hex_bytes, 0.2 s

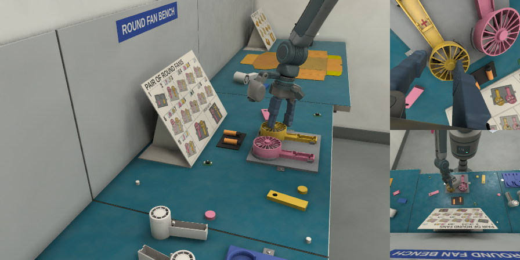R 253 535 1057, -20 98 -9, -90 -22 -39, 58. Base. Camera 594, -1 46 89, 100 3 0

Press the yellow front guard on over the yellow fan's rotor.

80C8367718008008005C5800800800
